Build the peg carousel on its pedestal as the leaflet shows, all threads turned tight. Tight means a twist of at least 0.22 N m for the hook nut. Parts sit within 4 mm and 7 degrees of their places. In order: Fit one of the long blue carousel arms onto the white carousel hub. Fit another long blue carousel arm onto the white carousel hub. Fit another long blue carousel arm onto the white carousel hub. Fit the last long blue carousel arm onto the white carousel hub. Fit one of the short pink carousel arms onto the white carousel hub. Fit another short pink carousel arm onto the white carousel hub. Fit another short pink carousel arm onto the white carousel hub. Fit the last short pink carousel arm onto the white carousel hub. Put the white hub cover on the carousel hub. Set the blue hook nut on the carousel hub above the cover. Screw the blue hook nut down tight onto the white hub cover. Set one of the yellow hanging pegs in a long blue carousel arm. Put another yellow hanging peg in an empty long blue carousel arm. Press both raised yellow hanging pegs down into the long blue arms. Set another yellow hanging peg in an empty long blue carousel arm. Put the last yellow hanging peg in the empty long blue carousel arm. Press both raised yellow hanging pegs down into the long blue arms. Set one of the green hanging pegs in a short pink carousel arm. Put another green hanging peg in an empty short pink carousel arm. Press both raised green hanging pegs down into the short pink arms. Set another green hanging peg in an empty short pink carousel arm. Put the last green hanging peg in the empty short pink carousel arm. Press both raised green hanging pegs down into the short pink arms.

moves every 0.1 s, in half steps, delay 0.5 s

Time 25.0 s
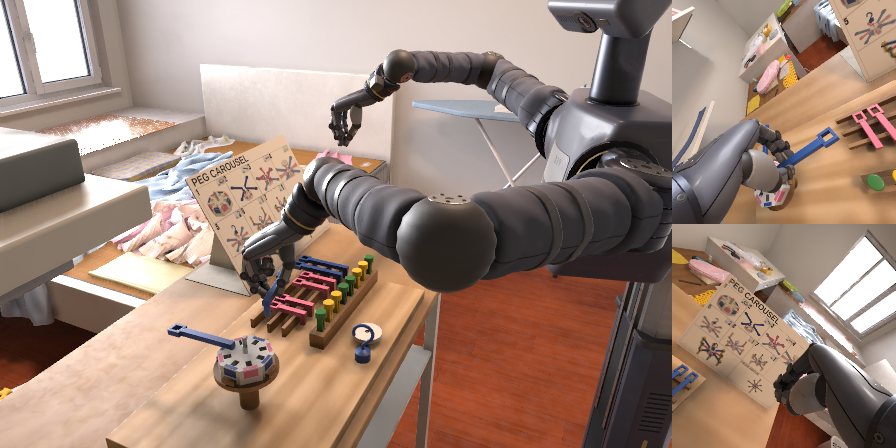C524 R507584563487599504407486535000t514539623i521548625m504550625r488551622l472553609e602548599 L474614437502600490595495470007t515464624i524441625m506442625r490459557l478458551e532556360

hold
hold
hold
Ri500501500
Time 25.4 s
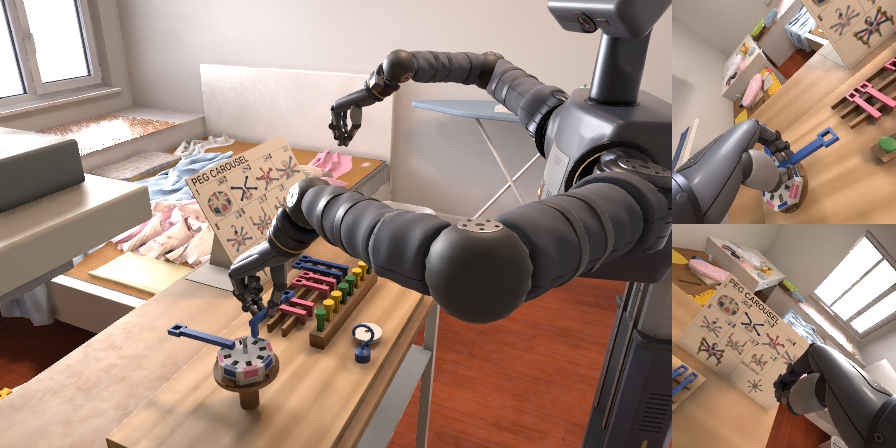C524 R507584563487599504407486535000t514539623i521548625m504550625r488551622l472553609e602548599 L473619432502599489591494458007t515464624i524441625m506442625r490457556l478458551e534559357

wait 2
L500504498502504500500
L500510498504506500500
L500510498
L500506500
L500504504
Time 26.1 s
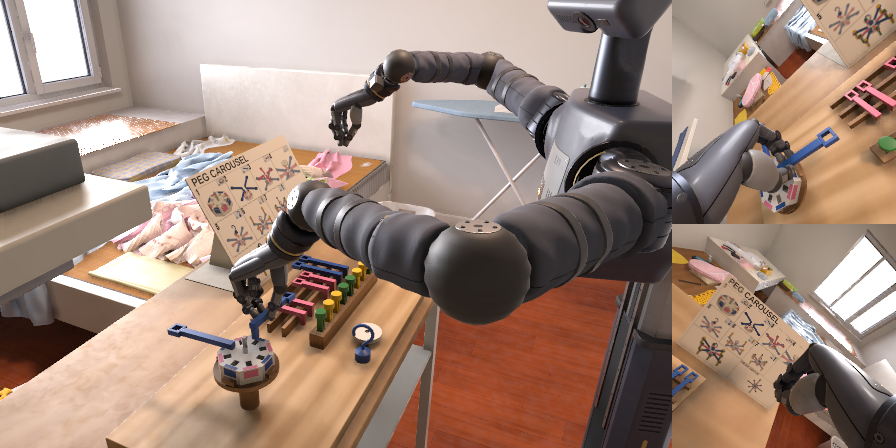C524 R507584563487599504407486535000t514539623i521548625m504550625r488551622l472553609e602548599 L473619432501599489590494458007t515464624i524441625m506442625r490457556l478458551e534559357

Lt500489497m500505498
Ri501502500 L502502498508500503500
L501506492517500506500
L503514490517500506500
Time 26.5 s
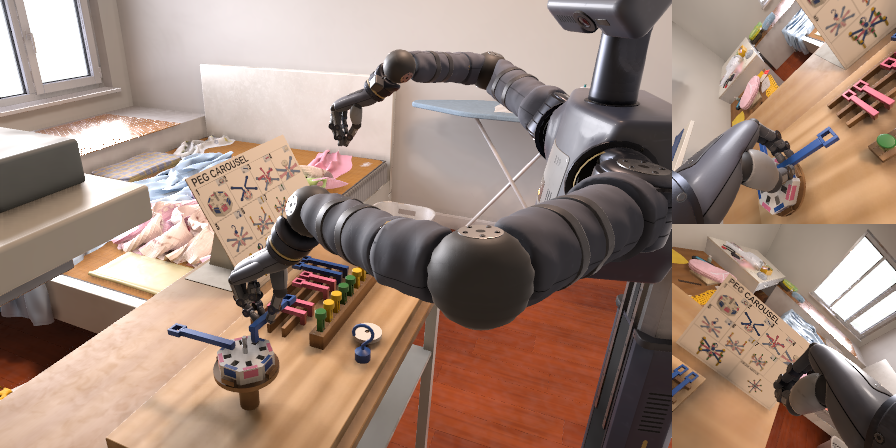C524 R507584563487599504407486535000t514539623i521548625m504550625r488551622l472553609e602548599 L473621432501600491589495455007t515464624i524441625m506442625r490457556l478458551e535560356

Ri500502500 L503518494512500502500
Ri500502500 L502516498506500501500
Ri500502500 L500510500
hold
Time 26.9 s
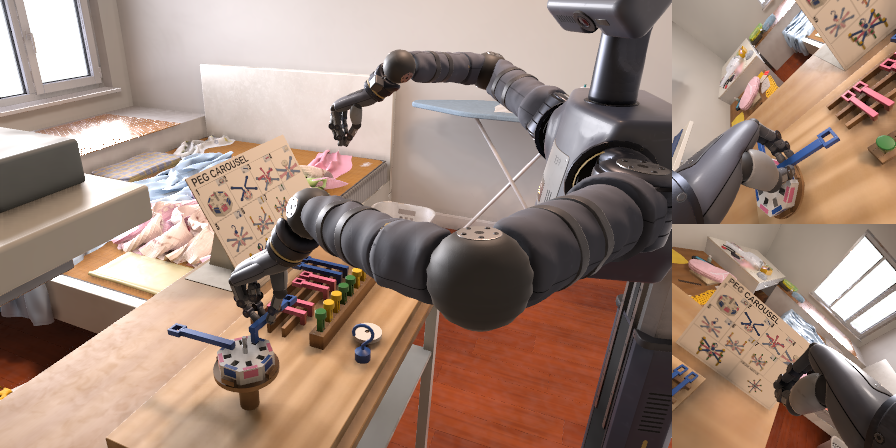C524 R507584563487599504407486535000t514539623i521548625m504550625r488551622l472553609e602548599 L473622432500600495589498455008t515464624i524441625m506442625r490457556l478458551e537561354

L500500500
hold
hold
Lt501491497i499505498m500504498
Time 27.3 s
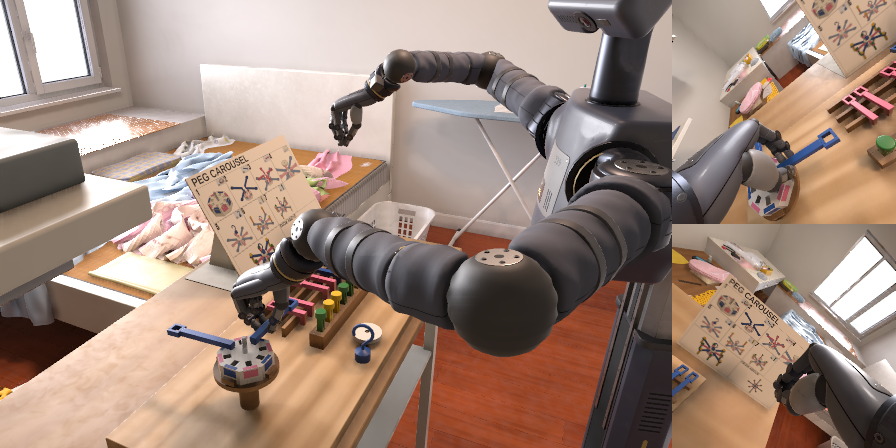C524 R507584563487599504407486535000t514539623i521548625m504550625r488551622l472553609e602548599 L473625431498600503589503455008t515464624i524442625m506441625r490457556l478458551e539564352

Lt500497499i500502499m500501499
Lt500501500i500499500m500499500
Lt500502500i500498500m500498500
Lt500503500i500497500m500497500
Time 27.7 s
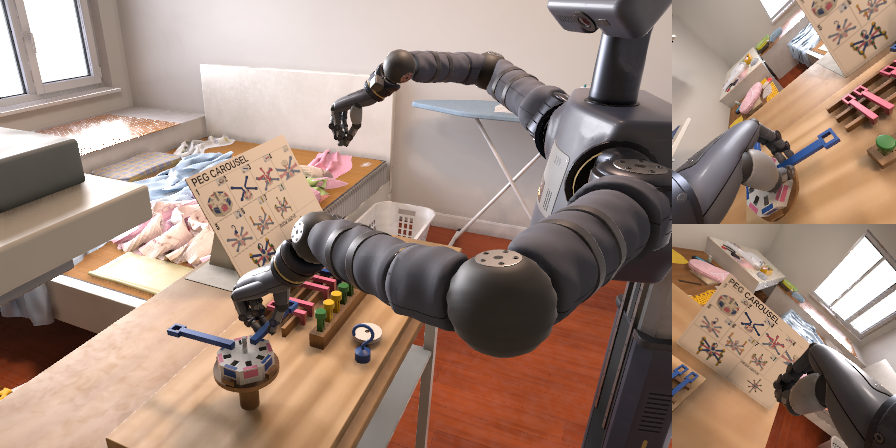C524 R507584563487599504407486535000t514539623i521548625m504550625r488551622l472553609e602548599 L473626431498600502589503455008t515464624i524442625m507441625r490457556l478458551e539564352

hold
L500498500t500502500i500499500m500499500r500501502l500501501
L500484500r500502504l501502503
L503468506500504500500r500504505l501503504
Re500498500 L510466529498516500500r500501506l501501505e491480511
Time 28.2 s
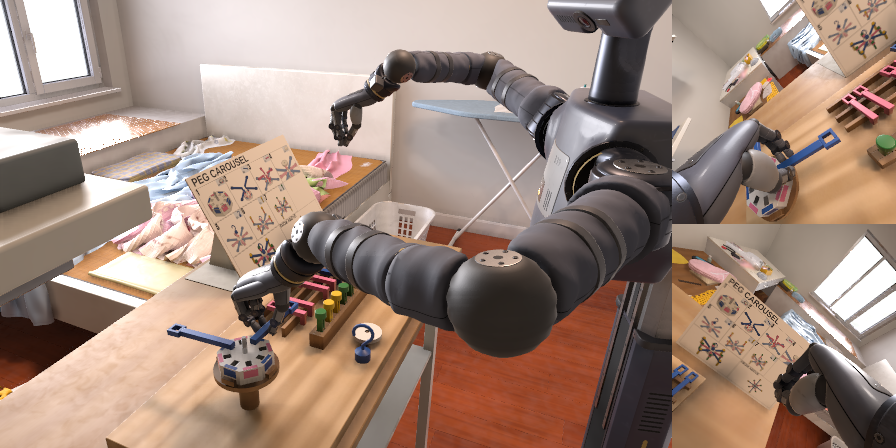C524 R507584563487599504407486535000t514539623i521548625m504550625r488551622l472553609e602548599 L473626431498600502589503455012t515466624i524440625m507440625r490457556l478458551e539564352

L517474558498532500500r500500504e477480527
L525484586498546500500i500499500r500499503l500500503
L529494603498554500500r500500502
L532502609498556500500r500500502l500500502
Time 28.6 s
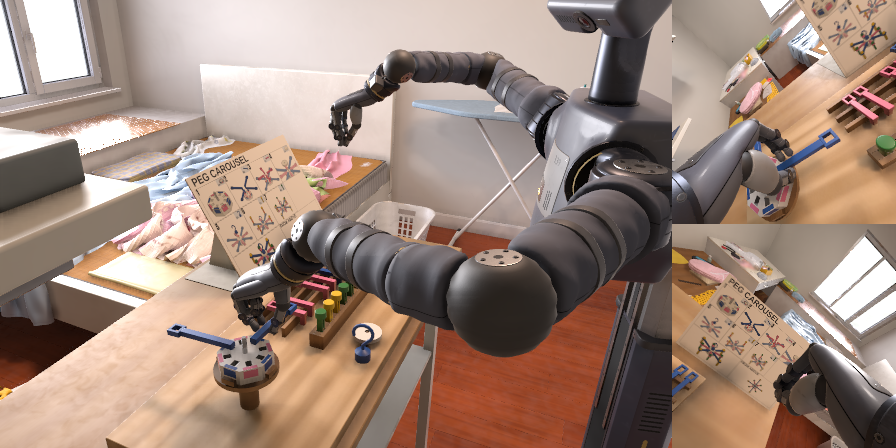C524 R507584563487599504407486535000t514539623i521548625m504550625r488551622l472553609e602548599 L473623431497600503589503455015t514468624i524438625m507438625r490458559l478460553e539563352

L534508607498558500500e456504568
L534512607500558500500e457506576
L532516607500558500500r500501501
L532518607498558500500
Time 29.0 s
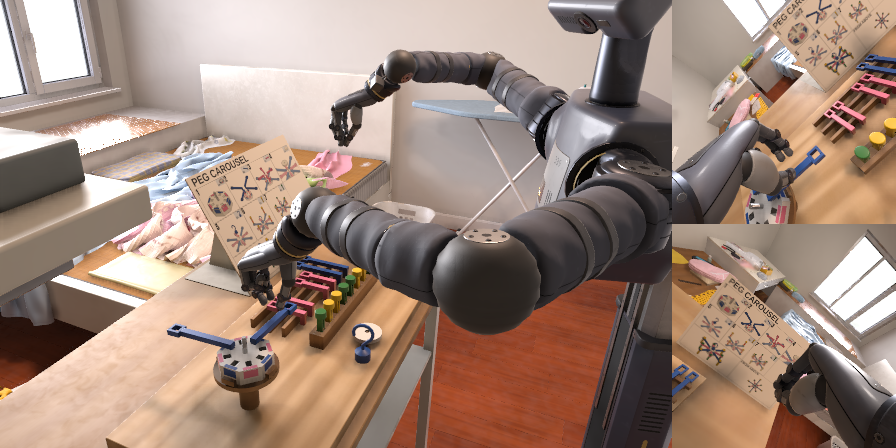C524 R507584563487599504407486535000t514539623i521548625m504550625r488551622l472553609e602548599 L477618446498600502574503432015t514468624i524438625m507438625r490459564l479461558e532560360

L531522605498556500500
L531526605500556500500
L531528603500556500500e484540611
L531534601500556500500e493534618
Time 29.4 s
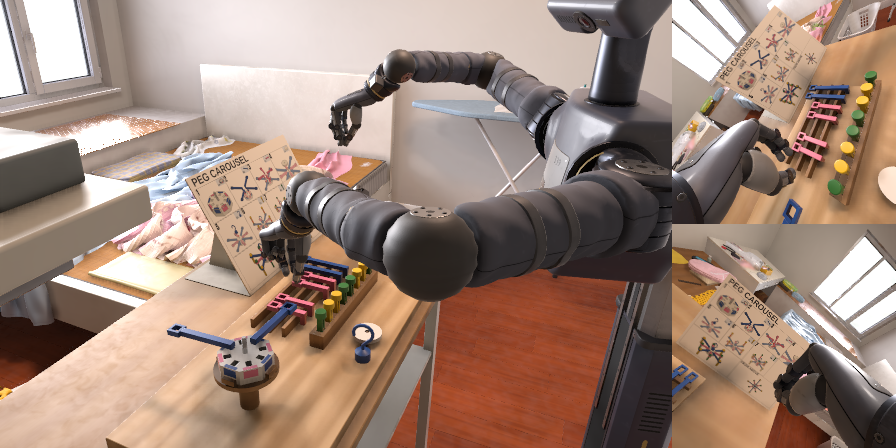C524 R507584563487599505407486535000t514539623i521548625m504550625r488551622l472553609e602548599 L484620470499600501538502407016t514468624i524437625m507438625r490459565l479461559e522562376

L528542595500552500500
L524546576500540500500
L517544552500528502500
L507536525500516502500
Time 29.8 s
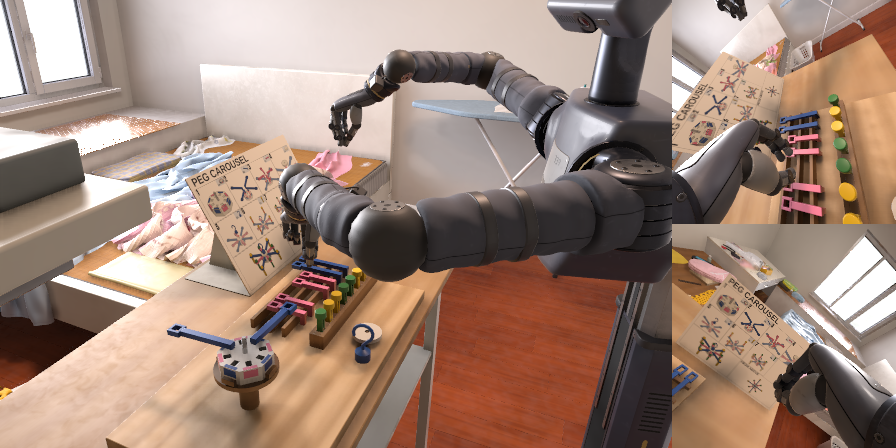C524 R507584563487599505407486535000t514539623i521548625m504550625r488551622l472553609e602548599 L491626494500600500495500400016t514468624i524437625m507438625r490460566l479461560e516571400

L503524506
L500512498
hold
hold
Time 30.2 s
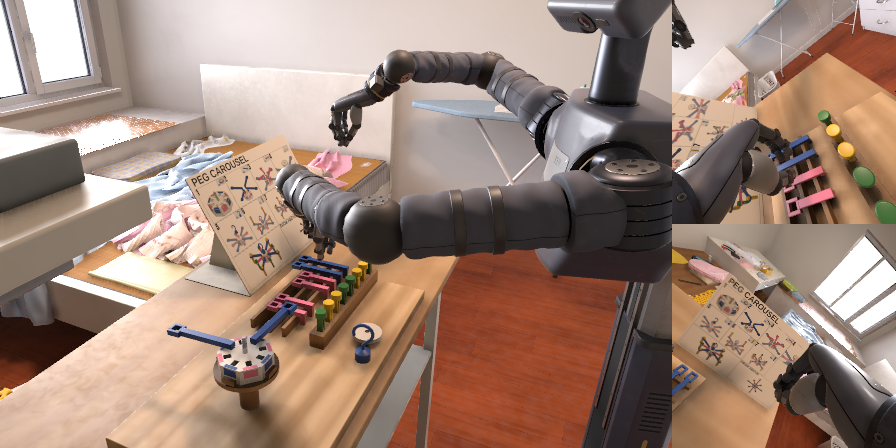C524 R507584563487599504407486535000t514539623i521548625m504550625r488551622l472553609e602548599 L496635513500600500461500408016t514468624i524437625m507438625r490460566l479461560e518579422

hold
hold
hold
L500518500
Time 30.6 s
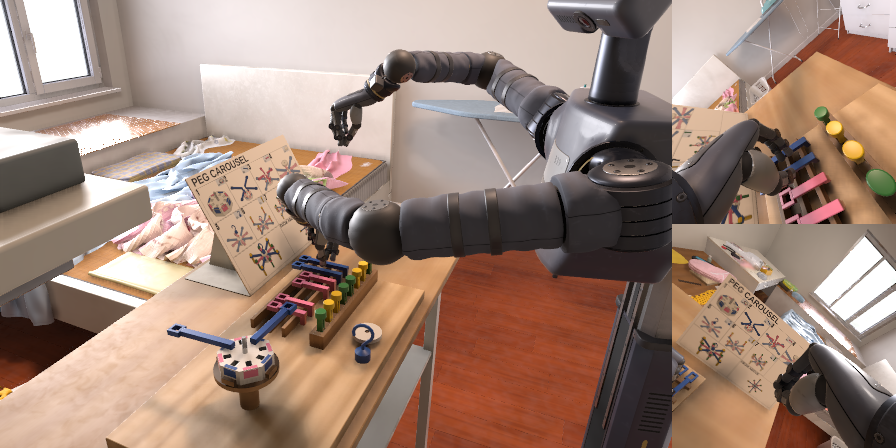C524 R507584563487599504407486535000t514539623i521548625m504550625r488551622l472553609e602548599 L497639514500600500457500410016t514468624i524437625m507438625r490460566l479461560e519581425

L500536500
L500536500
L498520500
L500508500
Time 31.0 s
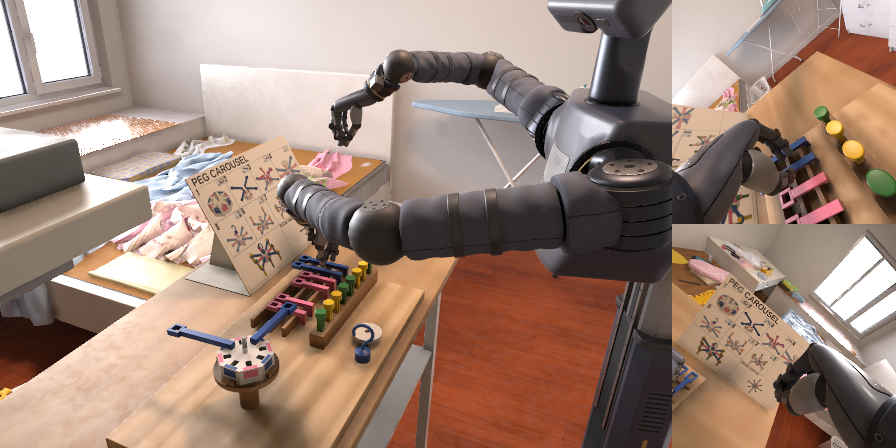C524 R507584563487599504407486535000t514539623i521548625m504550625r488551622l472553609e602548599 L497639514500600500457500410016t514468624i524437625m507438625r490460566l479461560e519581424

hold
Lm500499501
hold
Lt501496500i500503500m500503500
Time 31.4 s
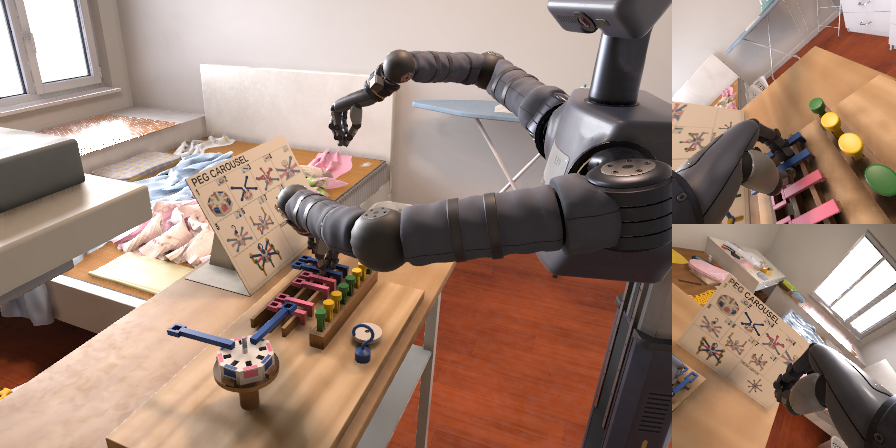C524 R507584563487599504407486535000t514539623i521548625m504550625r488551622l472553609e602548599 L497646515500600500457500410016t514468624i524437625m507438625r490460566l479461560e520585426

Lt501495500i500504500m500505500
Lt500495500i500504500m500505500
Lt500500499i500504500m499500500
Lt500497499i499500500m500501499
Lt501492497i499502499m500504498r500499499l500500499
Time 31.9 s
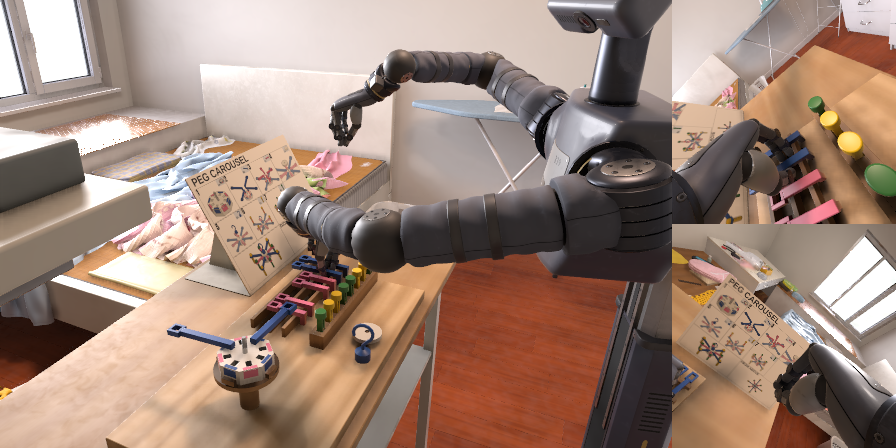C524 R507584563487599504407486535000t514539623i521548625m504550625r488551622l472553609e602548599 L497646515500600500457500410014t515468624i524438625m507439625r490460566l479461560e520585426

Lt501487496i499503498m500506497r500500497l501500497
Lt501486496i499505498m499507497
L500498500t501488496r500500497l501499497
L500482500r500500497
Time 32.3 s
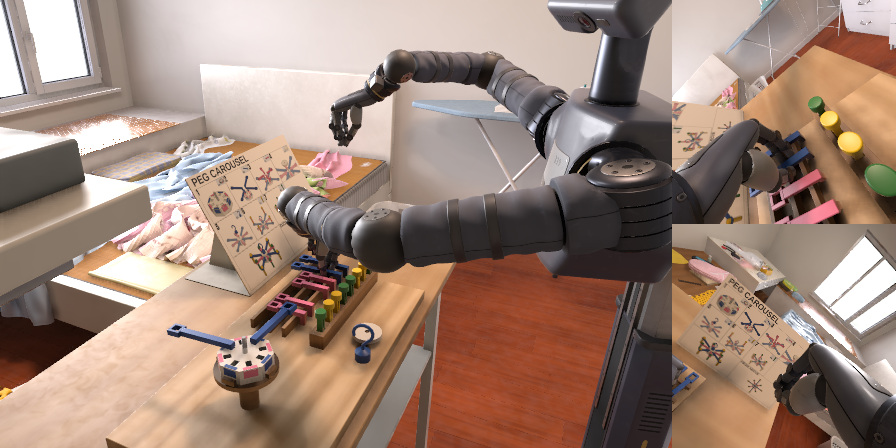C524 R507584563487599504407486535000t514539623i521548625m504550625r488551622l472553609e602548599 L497646515500600500457500410010t515466624i524441625m506441625r490460566l479461559e520585426

L500464498500498500500i499506498r500500497l500500498e493474489
L496444486500494500500r500500497l500500498e487466475
L491428473500490500500e485462460
L484418454502482498500r500499497l500499498e484454436
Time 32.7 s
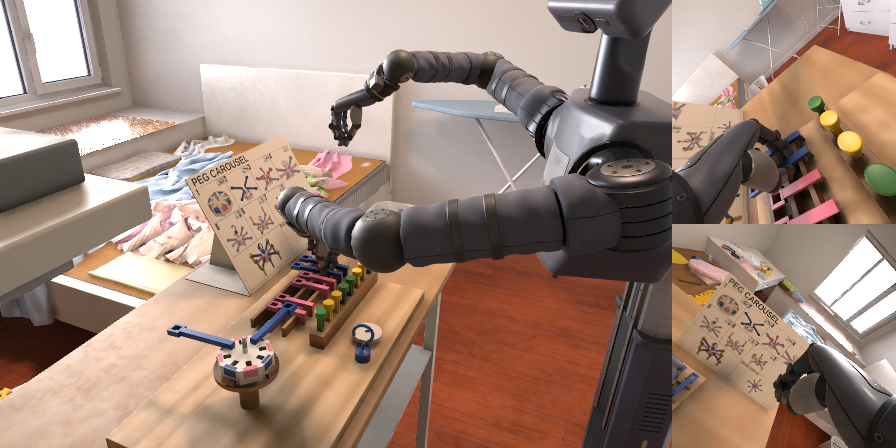C524 R507584563487599504407486535000t514539623i521548625m504550625r488551622l472553609e602548599 L497646515500600500457500410007t515464624i523441625m506442625r490460563l479460556e520585426

L478412436502474498500e486446417
L474414425502470498500e493448408
L472420421501468496500t500489497r499499498l500499498e501454409
L469426415500466496500e505454411
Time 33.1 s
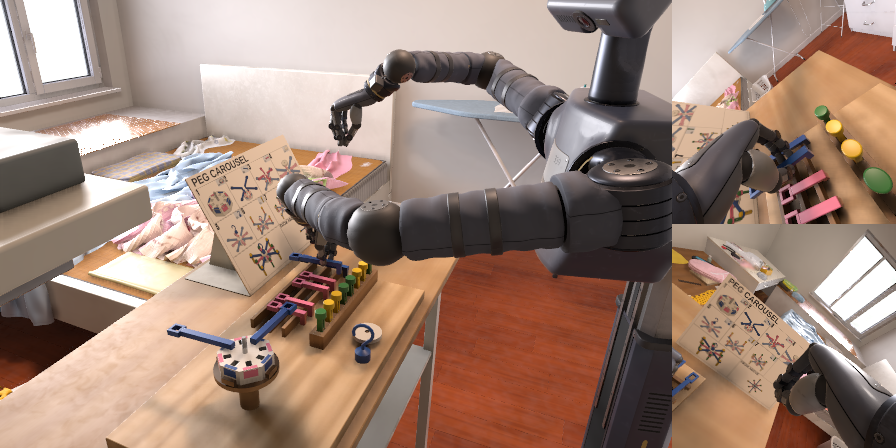C524 R507584563487599504407486535000t514539623i521548625m504550625r488551622l472553609e602548599 L496635512499600500461499408007t515464624i523441625m506442625r490460560l479460554e517578420

L469430413500464496500e513458414
L469434411500462498500r500498499e520460415
L468438407500462498500e526464416
L468442403500462496500e529466424
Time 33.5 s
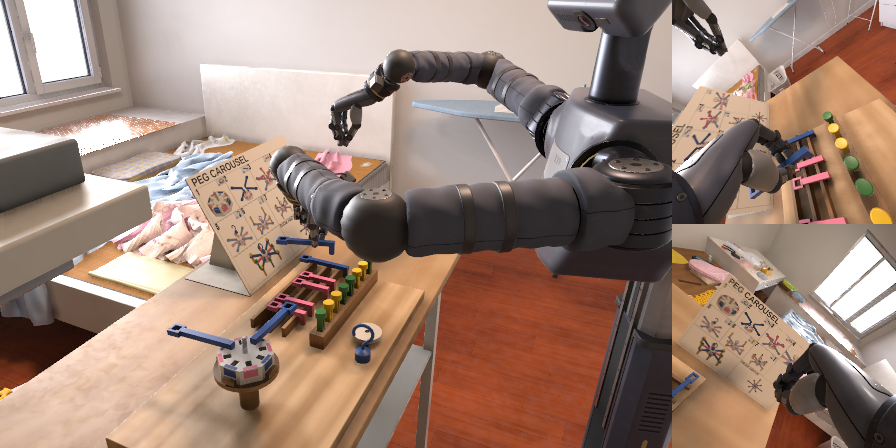C524 R507584563487599504407486535000t514539623i521548625m504550625r488551622l472553609e602547599 L490614494501600501486502401008t515464624i523441625m506442625r490459557l478459551e516567401

L465446402500462496500e533470427
L463450402500460496500e536472433
L463456400498458496500
L465462396498458496500
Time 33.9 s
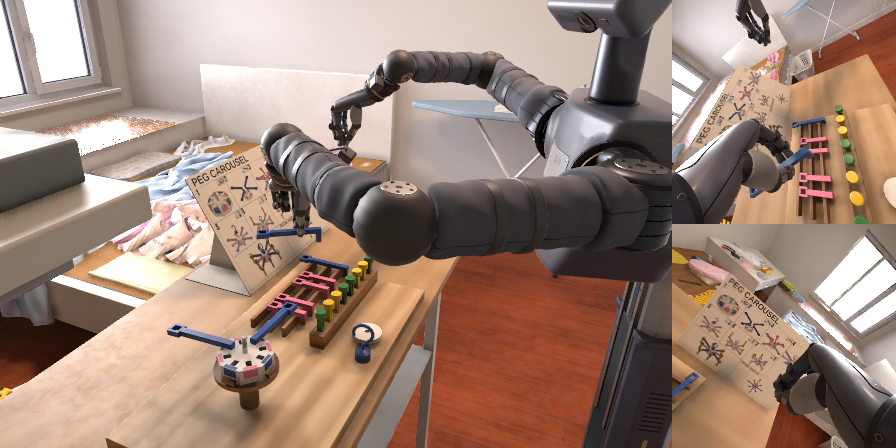C524 R507584563487599504407486535000t514539623i521548625m504550625r488551622l472553609e602548599 L483600474503600502515502401008t515464624i523441625m506442625r490457556l478458551e520558382

L464468394498458496500
L462478394500456496500e538490451
L460490392497456494500e533492460
L460506392497456494500e533500462
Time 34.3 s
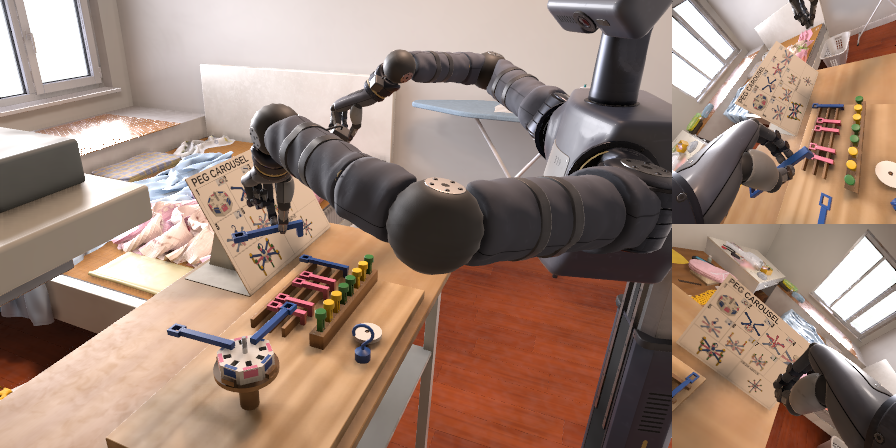C524 R507584563487599504407486535000t514539623i521548625m504550625r488551622l472553609e602548599 L476590454504600503541501409008t515464624i523441625m506442625r490457556l478458551e529552366

L463524396498456496500
L468550407498462496500
L472574421498468496500
L479594442498476498500
